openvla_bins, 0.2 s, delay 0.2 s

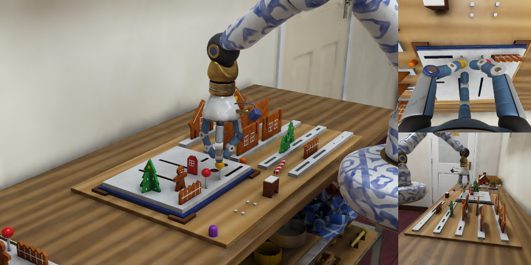R 49 52 1357, -2 95 32, -91 12 -40, 18, tips 0 -16 146, 17 10 146, -14 8 146. Camera 1397, 1 -94 -34

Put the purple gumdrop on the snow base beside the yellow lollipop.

125 146 96 129 139 132 71 128 128 128 128 128 128 128 128 129
